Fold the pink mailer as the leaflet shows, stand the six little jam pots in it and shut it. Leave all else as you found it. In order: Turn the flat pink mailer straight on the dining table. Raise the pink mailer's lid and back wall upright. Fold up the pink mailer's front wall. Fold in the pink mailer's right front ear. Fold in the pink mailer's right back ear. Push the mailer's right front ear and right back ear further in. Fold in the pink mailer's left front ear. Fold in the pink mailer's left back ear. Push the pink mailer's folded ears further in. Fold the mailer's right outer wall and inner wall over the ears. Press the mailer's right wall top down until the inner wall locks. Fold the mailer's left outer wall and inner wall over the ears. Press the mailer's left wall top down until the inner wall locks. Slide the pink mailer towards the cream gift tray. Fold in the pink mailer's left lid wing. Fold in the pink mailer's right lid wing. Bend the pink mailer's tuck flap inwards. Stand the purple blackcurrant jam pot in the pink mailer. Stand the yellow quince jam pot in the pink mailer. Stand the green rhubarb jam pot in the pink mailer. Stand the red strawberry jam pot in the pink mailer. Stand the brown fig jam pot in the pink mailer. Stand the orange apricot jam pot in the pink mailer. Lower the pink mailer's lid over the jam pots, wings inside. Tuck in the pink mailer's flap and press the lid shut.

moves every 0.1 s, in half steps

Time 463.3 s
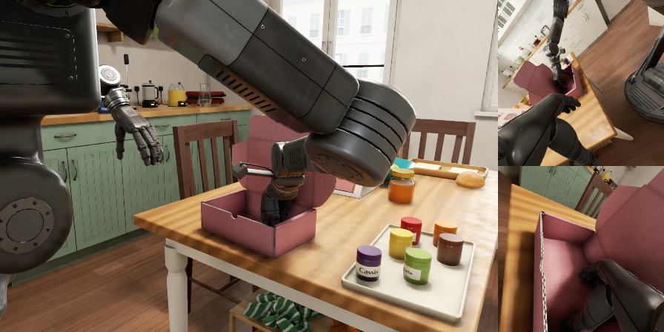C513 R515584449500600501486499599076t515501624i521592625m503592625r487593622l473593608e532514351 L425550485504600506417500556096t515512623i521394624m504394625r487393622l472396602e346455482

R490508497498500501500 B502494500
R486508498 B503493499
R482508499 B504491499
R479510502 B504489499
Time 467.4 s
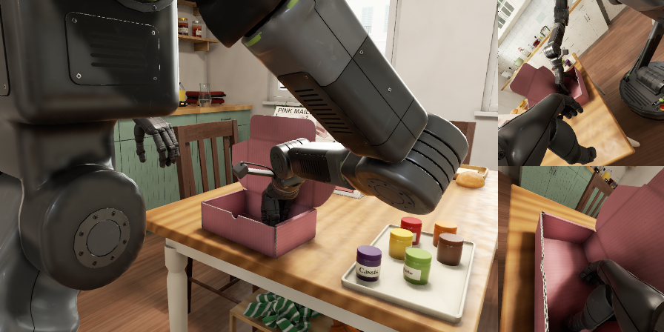C513 R515584449499600500486499599075t515502625i521592625m504592625r487593621l472594608e548522352 L439550481504600506418500557070t515496624i521412625m504410625r487408622l472408608e357464469

Rt500499500 Lt500501500
Li500499500
hold
L502496499
L509494498499500496500
L520490497498498491500
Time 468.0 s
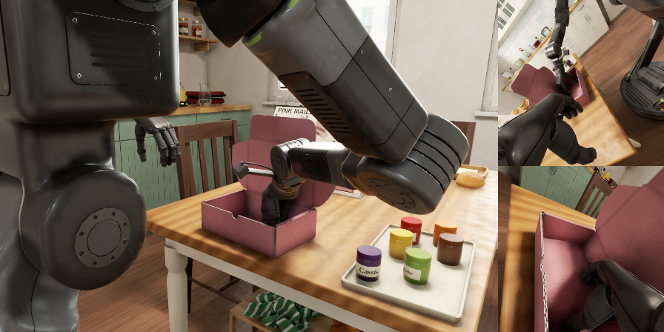C513 R515584449499600500486499599076t515501625i521592625m504592625r487593621l472594608e548522352 L440549481505600506418501557071t515496624i521411625m504410625r488410622l472408608e358464469

L533488495498496485500
L545482496497494480500
L555476497495492476500
L566468501494488469500
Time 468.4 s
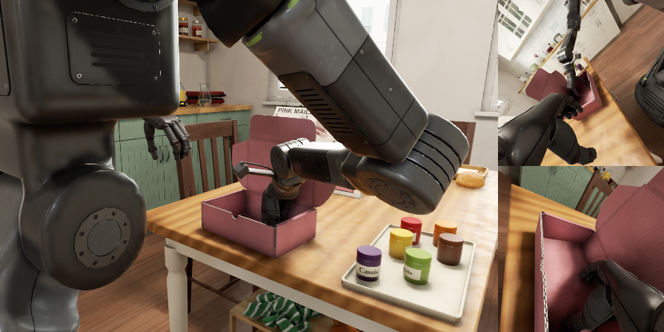C513 R515584449499600500486499599076t515501625i521592625m504592625r487593621l472594608e548522352 L449546481518598503417514553071t515496624i521411625m504410625r488410622l472408608e359465469

L574464505494484465500
L576458510494480463500
L578454519495476461500
L578450527495470461500
